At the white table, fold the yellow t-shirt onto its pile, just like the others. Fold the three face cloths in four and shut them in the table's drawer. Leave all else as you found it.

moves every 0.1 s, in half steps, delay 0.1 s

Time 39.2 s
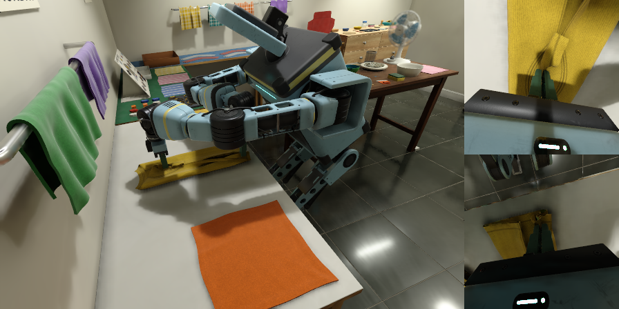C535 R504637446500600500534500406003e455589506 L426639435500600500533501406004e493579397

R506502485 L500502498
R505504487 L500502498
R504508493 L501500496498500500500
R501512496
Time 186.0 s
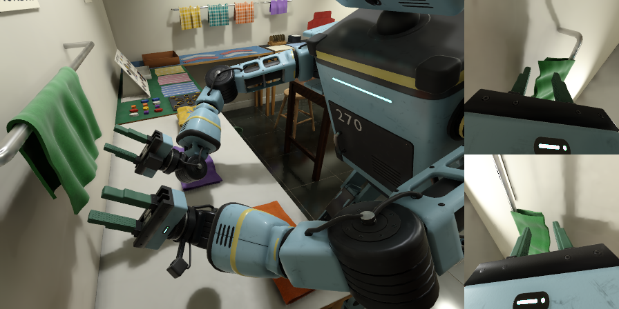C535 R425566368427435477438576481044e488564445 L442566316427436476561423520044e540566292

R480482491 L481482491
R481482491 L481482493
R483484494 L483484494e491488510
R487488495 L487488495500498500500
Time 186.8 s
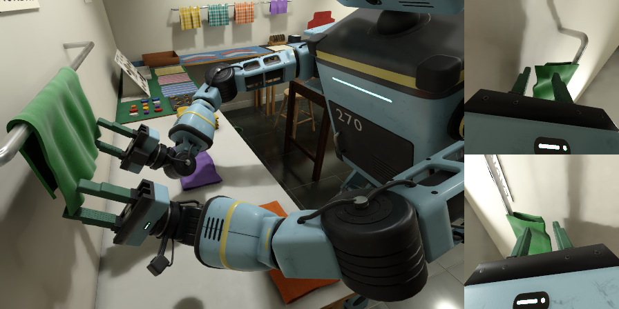C535 R420561366427435476439576480044e488562442 L437561314427436476561423520044e538564294

R500500500500500500491 L500500500500500500492
hold
hold
hold
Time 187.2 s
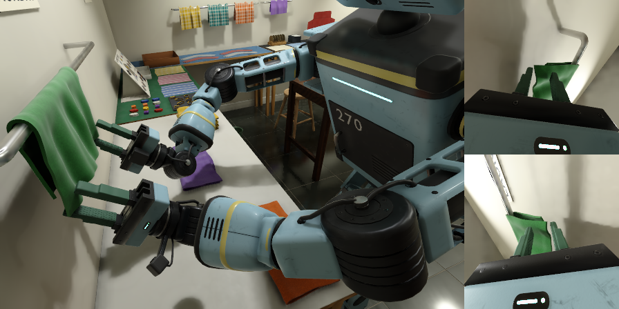C535 R420561366427435476439576480035e488562442 L437561314427436476561423520036e538564294

hold
hold
hold
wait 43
R500500500500500500491 L500502500500500500490
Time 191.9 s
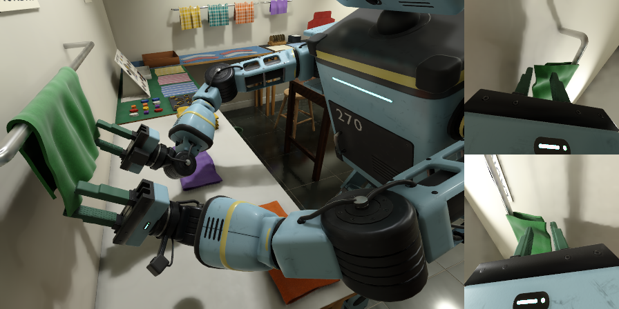C535 R420561365427435476439576480035e488562442 L437561314427436476561423520036e538564294

hold
L500500500
hold
R500500500500500500490 L500500500500500500490
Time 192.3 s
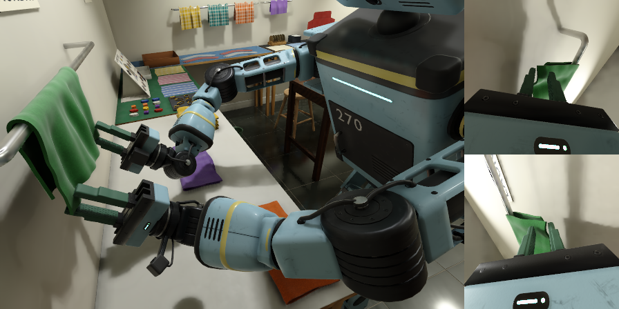C535 R420561365427435476439576480026e488562442 L437561314427436476561423520026e538564294

L500500500500500500490
hold
hold
R500500500500500500493 L500500500500500500492
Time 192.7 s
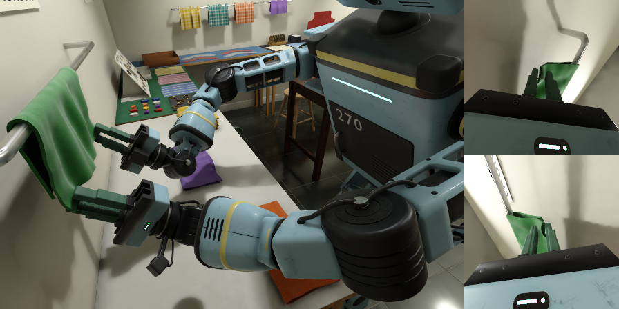C535 R420561365427435476439576480016e488562442 L437561314427436476561423520016e538564294

L500500500500500500492
L500500500500500500504
hold
R500500500500500500495 L500500500500500500495
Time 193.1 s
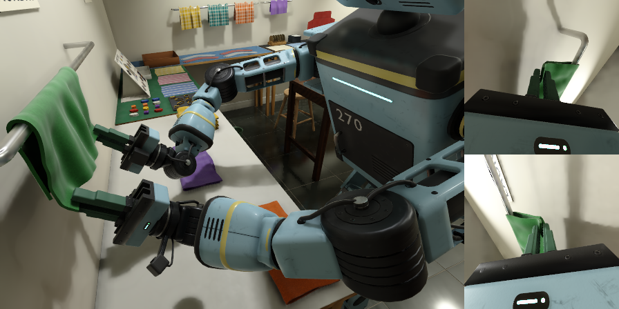C535 R420561365427435476439576480008e488562442 L437561314427436476561423520009e538564294

hold
hold
hold
hold
L500500500500500500490
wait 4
R509498504502500499500 L510498502500502498500
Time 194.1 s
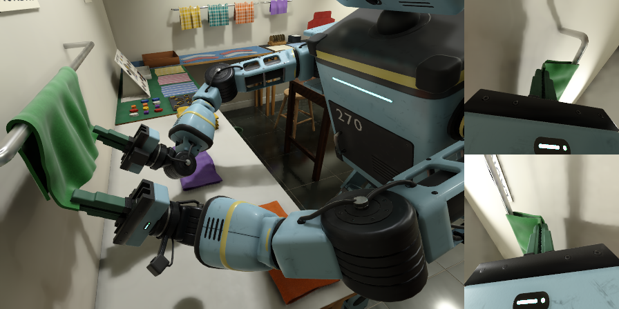C535 R420561365427436476439576480003e488562442 L437561314427436476561423520003e538564294

R519496507503500497500 L519496505
R524492510501500496500e497484522 L525494508501500496500
R525494508501500496500e498484518 L524494510501500496500
R522496510 L525494508501500496500
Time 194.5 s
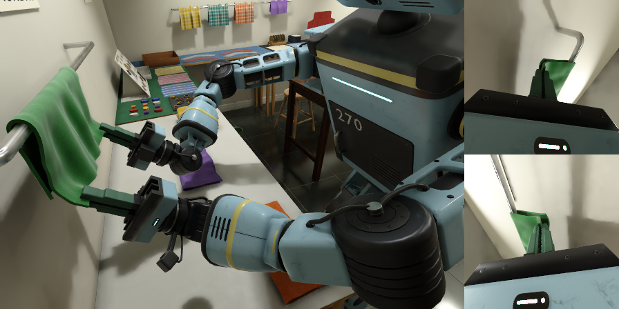C535 R424560367426438476441578480003e487560445 L441561316425438476559422519003e540562291

R522496510501500496500 L525494506501500496500
R522494510501498494500 L525494508503500497500
R524492510501498494500 L525492508503500497500
R524494510503500495500 L525494508501500494500
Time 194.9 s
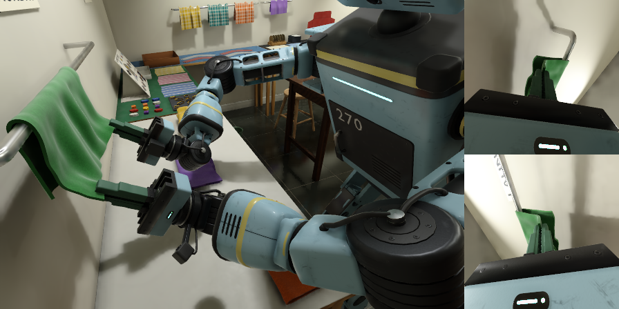C535 R429559369424441474444580481003e487558450 L446559317424440475557420518003e542560286

R524492510503500495500 L525492508501500494500e509484481
R524492510501500494500e500484518 L527492509502500492500e508482483
R526490510501500494500 L529490509502498492500e511484482
R526488510502500492500 L527490507504498493500e510486484
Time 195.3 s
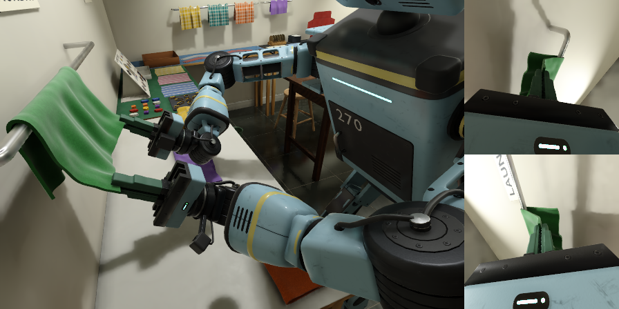C535 R434558371421444473447583482003e487556455 L452558319421445474553417517003e544558282

R526492510502500490500 L527492509504500491500
R526488510504498491500 L529486509502500490500
R526486512505498489500 L531486509503500488500
R526484510503498486500 L531484509505500487500
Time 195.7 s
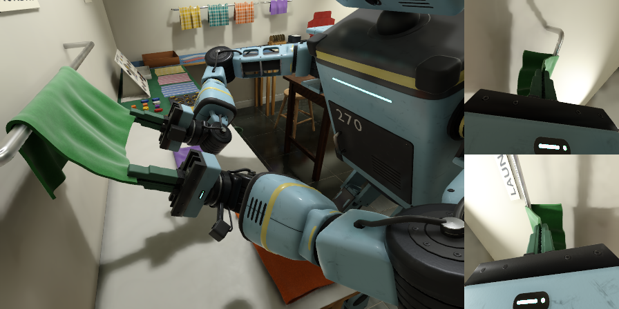C535 R441555374417452471454588485003e487552461 L459555321417452472546412515003e547554278

R528482511504500484500 L529482509506498485500
R528482511506500485500 L531482509506498485500
R528480513506498483500e507470524 L531480509506500483500e509474490
R528478513507498481500 L531480509507500481500
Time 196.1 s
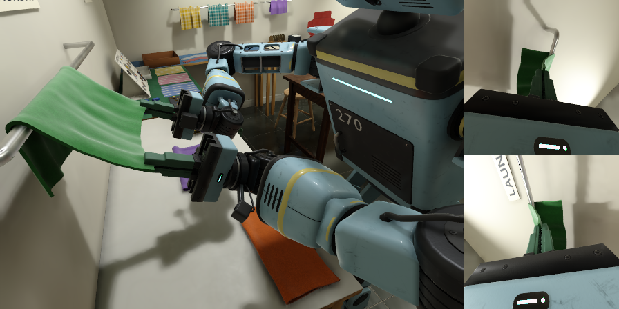C535 R447551376412463469465593488003e488547467 L465551323412463470535407512003e549550274

R528480513507500481500 L533478510507498481500
R528482513507500481500 L533482510507498481500
R528480513507500481500 L531480509507500479500
R530484513509500480500 L529482509507500479500
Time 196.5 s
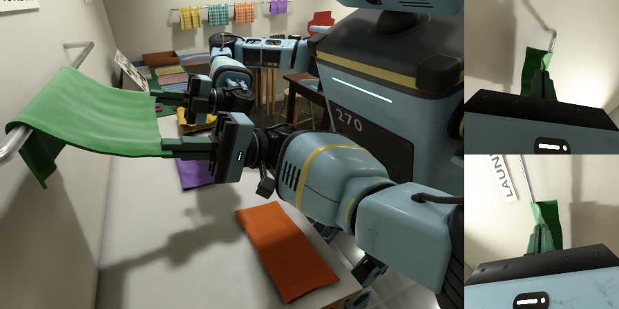C535 R453547379408477467479597492003e490542472 L472547325408478468521403507003e552545272

R530486511509500480500 L529484509507500481500e508472494
R528486511507500481500 L529488509507500481500
R526486512507500481500e508472510 L529486507507500479500
R526488512507500479500e509466514 L529488507507500479500
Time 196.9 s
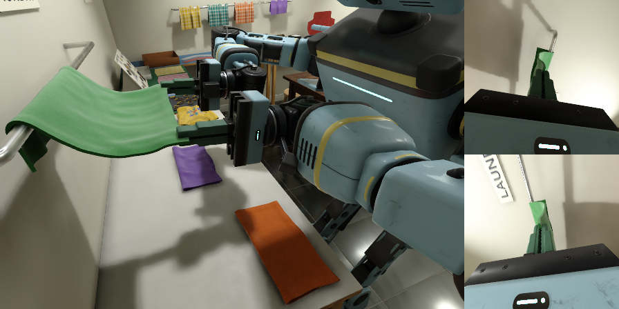C535 R458544381406491466491600497003e491538474 L478544327406491467509400503003e553541271

R526486512507500479500 L529486509507500479500
R526486512507500479500 L527486509509498480500
R524494512508500477500 L525496506508498477500
R524490510507500479500 L525490506507500479500
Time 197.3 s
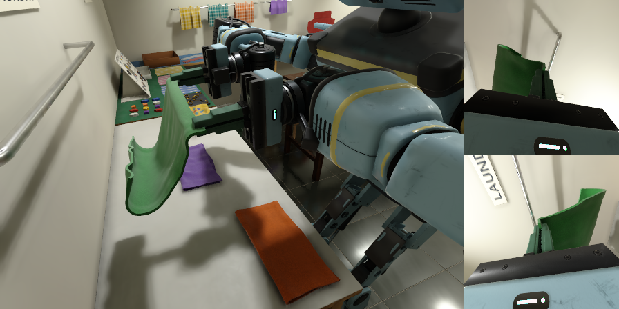C535 R464541384406507466507600502003e493532476 L484541328406507467493400497003e554537271

R524492510507500479500 L525490506507500479500
R522496510509502480500 L523494506507500479500
R522496511509502480500 L523498506507500479500
R522498511507500479500 L523500506507498479500
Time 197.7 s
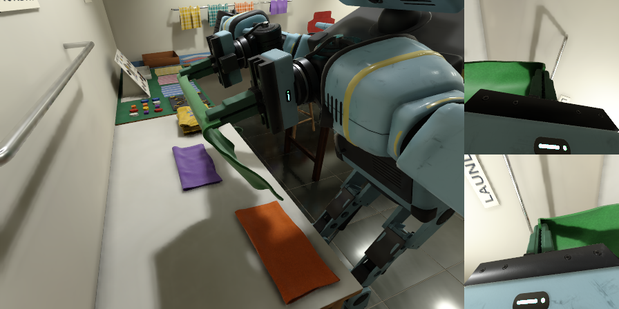C535 R469540386409523467522597508003e495527477 L489540330408523468478403492003e554533272

R522500511507500481500 L525502506507498481500e503472505
R522504511507502481500 L525502508507500481500e510458502
R522504510507502479500e502490499 L525504506507500479500e514458501
R522504510507502481500e508482502 L523506506507498479500e512456503
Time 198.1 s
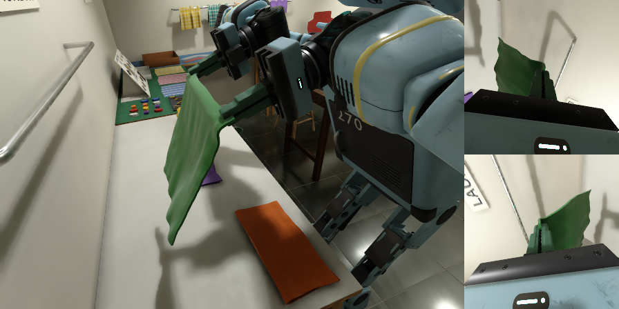C535 R475540388413538468536593513003e496524478 L495540332412538470464407488003e555528272

R520510509509500481500 L521510505507498481500e513462505
R518506511509500481500 L519504505506498483500e514466501
R515508508507502481500 L516508502507498481500e513476499
R509508506506502483500 L510510500507500481500e510484500
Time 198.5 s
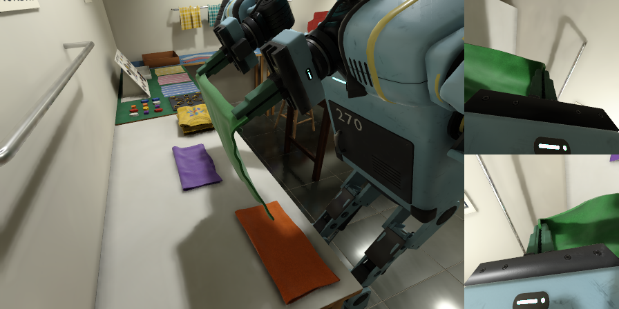C535 R480542390420553471550585518003e497521478 L500542333420552472451415483003e558519273

R505508503506500483500 L508510500506500483500e509488498
R503510503506500485500 L504510499506498483500e509486498
R501514502506502485500 L502512499506498483500e508486500
R500522502506502485500 L500520498506498485500
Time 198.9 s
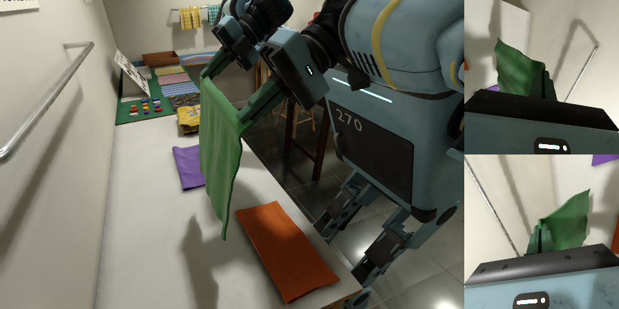C535 R481544390426562473558579521003e497520478 L501544334426562474442422479003e560517273

R498526501506502485500 L499528498506498485500
R496532501506500485500 L499534498506500485500
R496534501505500487500 L499534498505500487500
R496534501505502487500 L499534498503500486500
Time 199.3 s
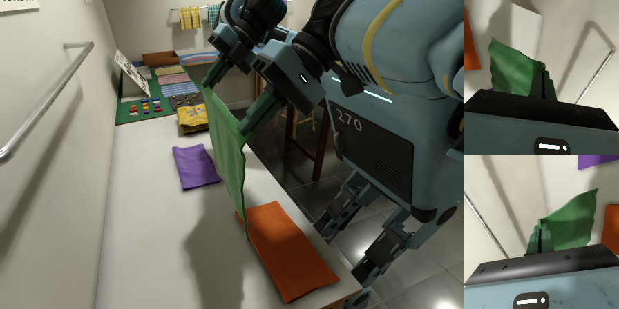C535 R481549390434571475566571524003e496522477 L501549334433570477434429476003e559518273

R498534501505502489500 L499534498503498486500
R498532501505502489500 L499530498503498488500
R495530503504500491500 L499528498504500491500
R494526501504500491500 L495526495504500491500
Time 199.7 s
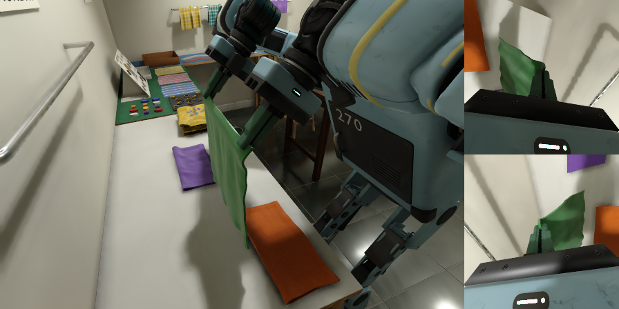C535 R481557390441577478573563526003e495526477 L501557334440577480427437474003e558523272

R492526500504502491500 L493526494502498490500
R488526497504502491500 L491526494502498490500
R486526499504500493500 L489526495502500492500
R486524499504500493500 L487524493502500492500
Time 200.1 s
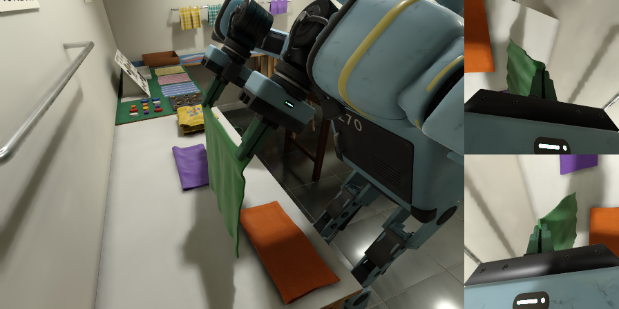C535 R479561390445581480577558527003e494527476 L500561333445581481424441473003e557525272

R484522496503502495500 L487524493502498492500
R484524496503502495500e497504495 L485524492502498492500
R484524496501502494500 L485524492501500494500
R490514500501500496500 L491516496501500496500
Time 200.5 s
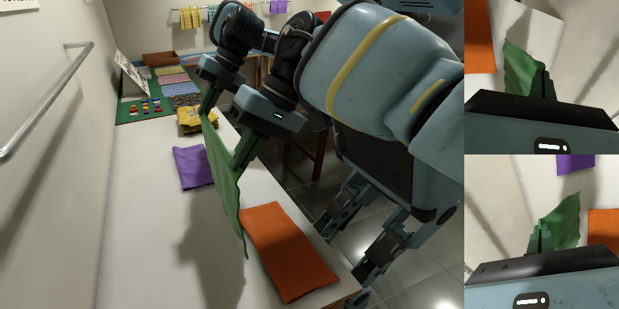C535 R476566389450584481580553528003e493530475 L497566332449584483420446472003e556529271

hold
hold
hold
hold
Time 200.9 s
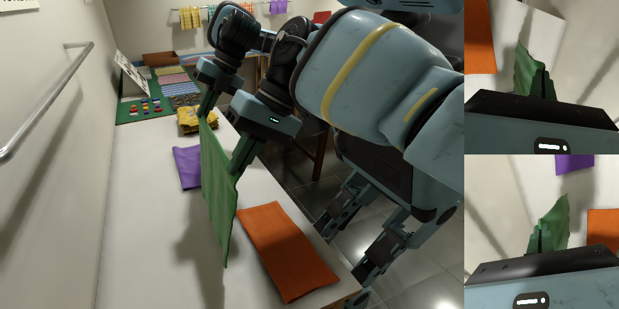C535 R476567389451585481580553529003e493530475 L496567332450585483420447472003e555529271

R496502501
hold
hold
hold
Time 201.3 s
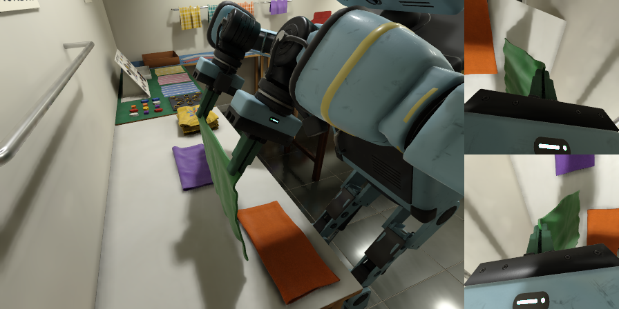C535 R476567389451585481580553529003e493530475 L496567332450585483420447472003e555529271

hold
hold
hold
hold
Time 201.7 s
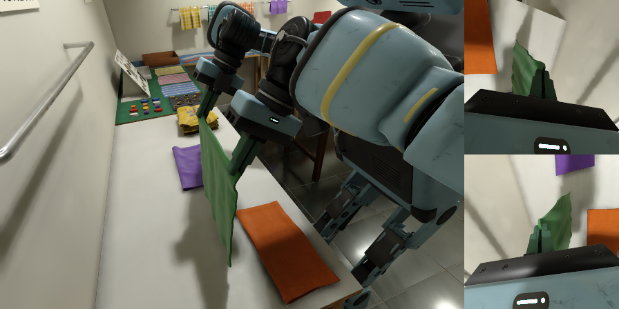C535 R476567389451585481580553529003e493530475 L496567332450585483420447472003e555529271

hold
hold
hold
hold
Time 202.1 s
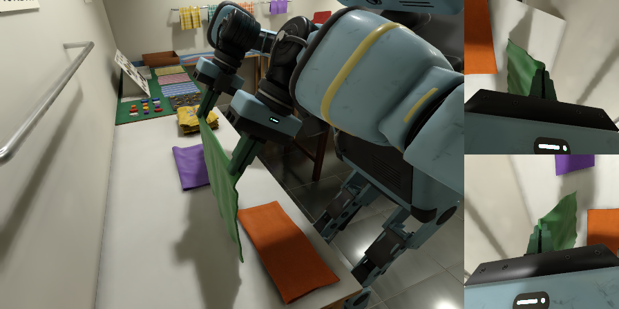C535 R476567389451585481580553529003e493530475 L496567332450585483420447472003e555529271

hold
hold
hold
hold
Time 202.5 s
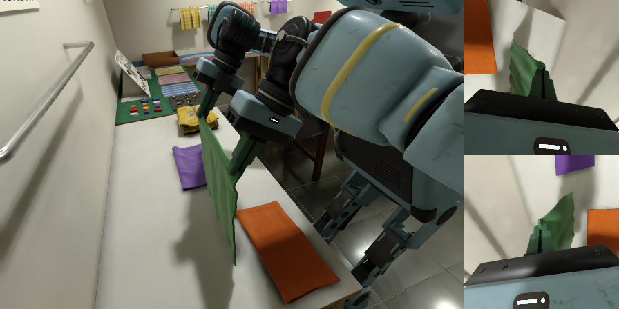C535 R476567389451585481580553529003e493530475 L496567332450585483420447472003e555529271

hold
hold
hold
hold
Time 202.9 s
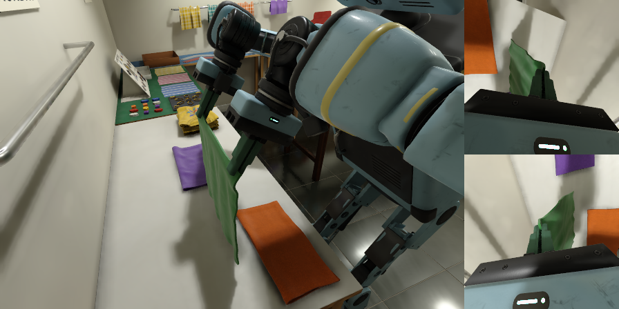C535 R476567389451585481580553529003e493530475 L496567332450585483420447472003e555529271

hold
hold
hold
hold
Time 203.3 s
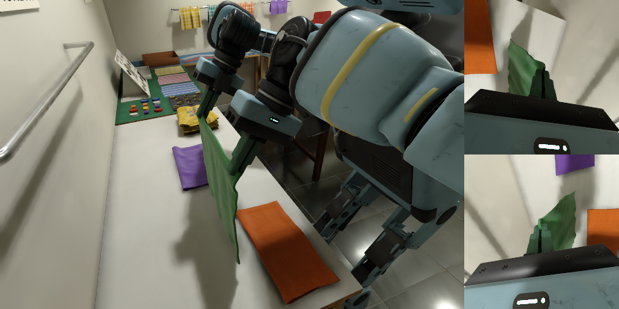C535 R476567389451585481580553529003e493530475 L496567332450585483420447472003e555529271

hold
hold
hold
hold
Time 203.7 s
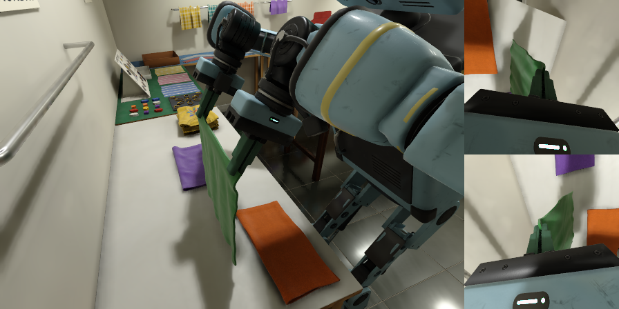C535 R476567389451585481580553529003e493530475 L496567332450585483420447472003e555529271

hold
hold
hold
hold
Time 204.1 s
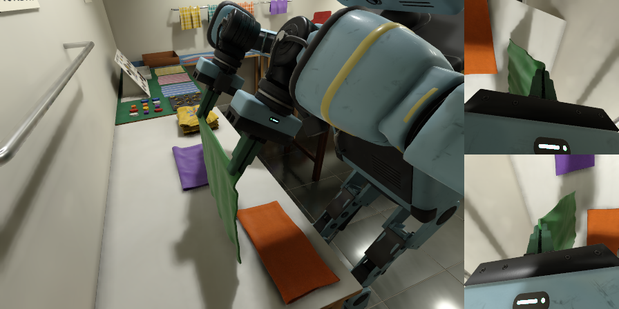C535 R476567389451585481580553529003e493530475 L496567332450585483420447472003e555529271

hold
hold
hold
hold
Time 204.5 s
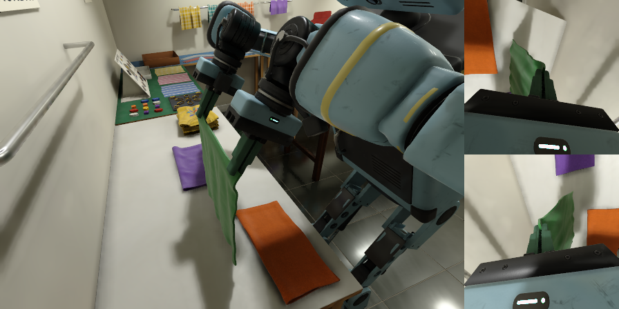C535 R476567389451585481580553529003e493530475 L496567332450585483420447472003e555529271

R498510501502502499500 L499510496500498498500
R496520499505504497500 L499518498501498494500
R494524499 L497524497499500494500e498502501
R494524499503502497500 L497526497499500494500e498502501
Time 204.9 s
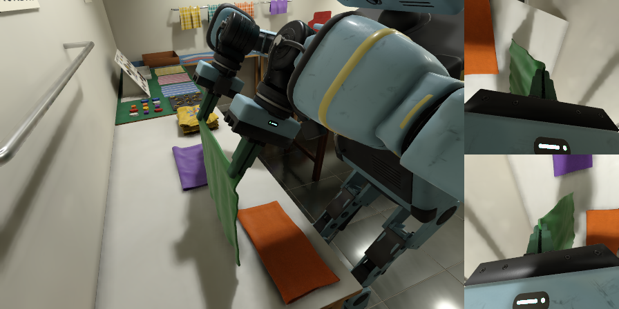C535 R476569389452586483581551529003e493531474 L496569332452586483419449471003e555530271

R496524501501500494500 L497524497501498494500e499510498
R494524501503500495500 L497522497501498494500
R492522498503500495500 L495522497501500494500
R492524498504500493500 L493524496502500492500
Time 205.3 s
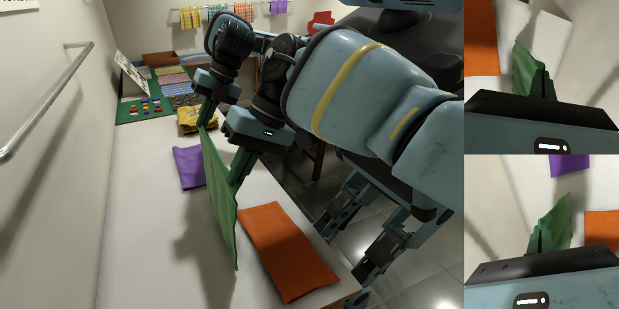C535 R475574388455588485583547530003e492532474 L496574332455588484417453470003e555531272

R490520498502500492500 L491520496504500493500
R488520497502500492500 L489518495504500493500
R483518496504502493500 L485518492502500490500
R479518493504502493500 L481518491502500490500
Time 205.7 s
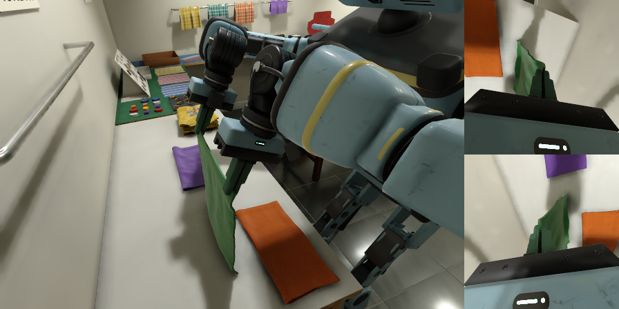C535 R473579387461591486586541530003e491535472 L493579331461591486414459470003e553535272

R475518492504500491500 L476518490502500490500
R471518491505500489500 L472518489503500488500
R465516490505500489500 L468518488505500489500
R464518489504500491500 L464518487504500491500
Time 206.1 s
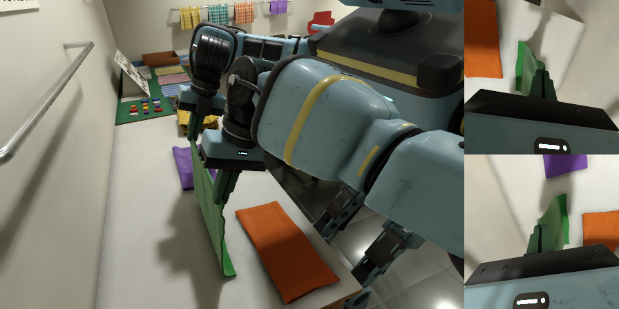C535 R468582386467594489589534531003e490537469 L488582329468594488411466469003e552536273

R462518487504500491500 L462518487502500490500
R462520487504500491500 L462520487502500490500
R462522489502500492500 L464522485502500492500
R464524487501500494500 L466524488504500493500
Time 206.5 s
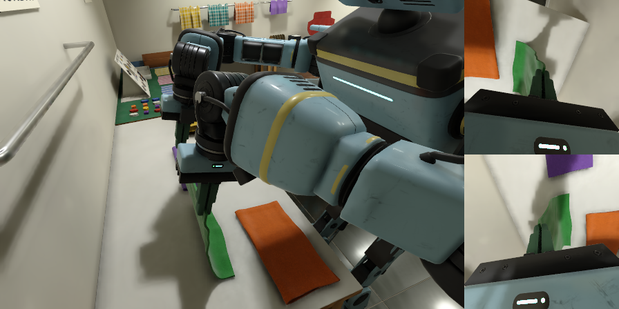C535 R460586383474596492591527532003e488539464 L480586326474596491409473468003e549539276

R464526487503500495500 L464526487503498495500
R462528487503500495500e495504470 L461528484501498494500
R460528486501500494500e494508472 L459530484501500494500e482510522
R458528486501500496500e495514468 L460530486501500494500
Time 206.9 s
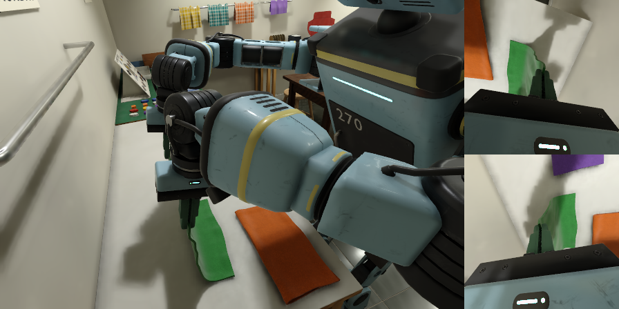C535 R451593380480598493592522533003e487542457 L471593323480598493408479467003e544543281

R460530486503502497500 L460528486501500496500
R462532487503502497500 L462532487501500496500
R468534488501500496500 L468534488501500496500
R473532491 L474534490
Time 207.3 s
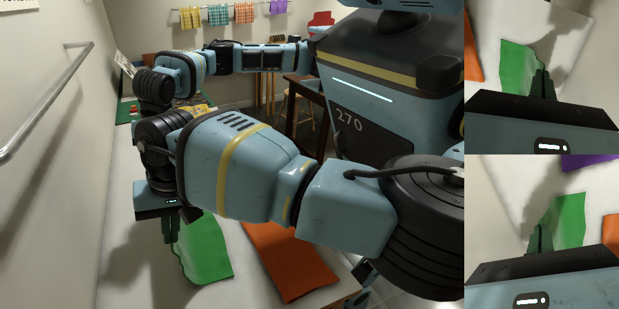C535 R444599377482598495593518532003e486545451 L464599321483598493408482467003e541546285

R483532496 L483532494500500498500
R491532496 L491534496500500500500
R496534499499500506500 L496534499499500506500
R502536500497500512500 L502536500495500511500
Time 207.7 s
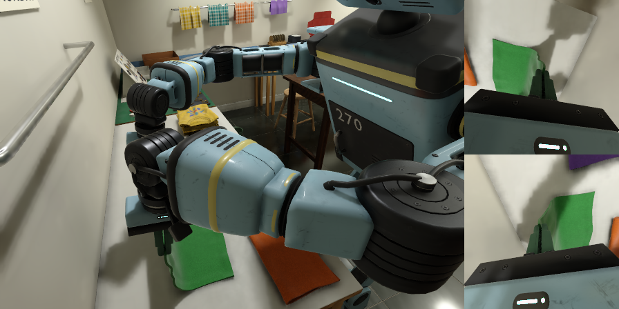C535 R440607376481598494592520533003e486550448 L461607319482598493408481467003e540551288

R503536503494500515500 L504536501494500515500
R505534503493500519500 L506534501493500519500
R505532503493500519500e501508529 L508532502493500519500
R510528502494500517500 L510528502494500517500e513506480
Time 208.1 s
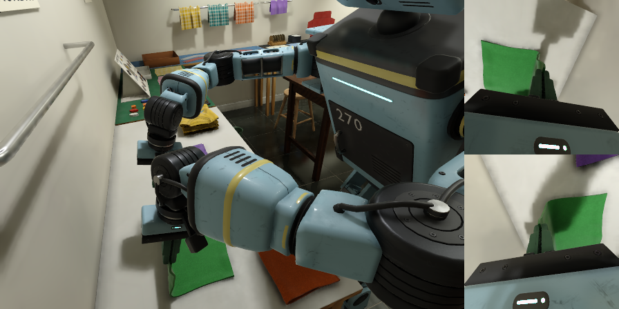C535 R441613376470595490590531532003e487553452 L462613320471595489410469468003e542554285

R513524505494500515500 L514524503494500515500
R519522509494500515500 L517520504494500517500
R524522510494500515500 L525522508494500515500
R526520510494500515500 L527518509495500513500
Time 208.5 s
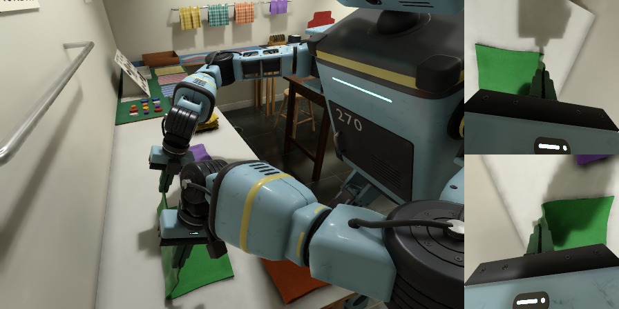C535 R445619378458590486585544530003e487555459 L466619321459590485415456470003e546556279

R526518510495500513500 L527518509495500513500
R524518510497500512500 L525516508495498511500
R522516510498500510500 L525516508496498509500
R522516510498502508500 L523516508496500507500
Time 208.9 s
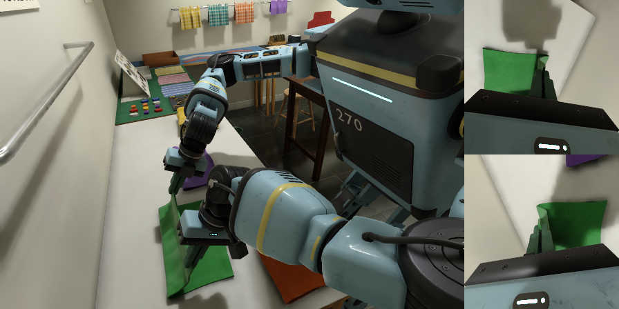C535 R451623380451585483580552529003e488558464 L471623323452586482419449471003e548559277

R520514509499502506500 L521514507498500508500
R519512507499500506500 L519512505499500506500
R519512507497500505500 L519512505497500505500
R519512509499500506500 L519512507497500505500
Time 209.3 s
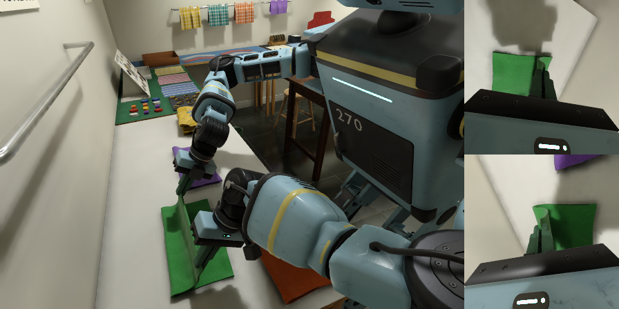C535 R455625381447583482578556528003e489560465 L475625324448584482421445472003e550561275

R517512508499500504500 L517510506
R517510506499500504500 L517510504499500504500
R517510506 L517510504
R515508506500500502500 L515508506499500504500
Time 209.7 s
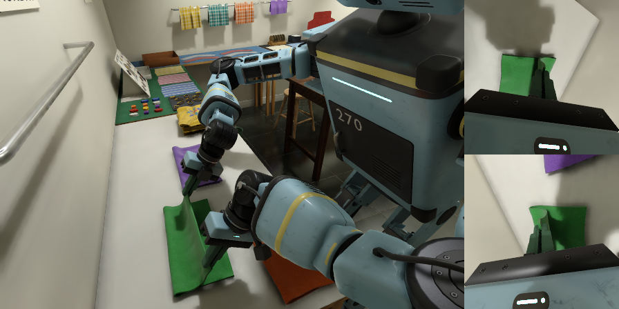C535 R459628382445581481577558527003e490563468 L480628326446582481423442472003e551563274

R509506506 L510504502
hold
hold
hold
R502502500500500502500 L504506501498498501500e495496505
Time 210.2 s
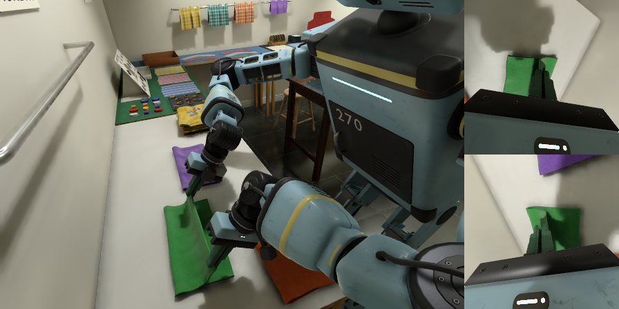C535 R461629383445581481576558527003e490563468 L481628326445581481424441473003e552564274

R507506504499500504500 L507510504496498501500e495500505
R511510507 L509510504498500501500e497506503
R513510507499500504500e501502502 L513510505500500502500
R515512506 L515514506499500504500
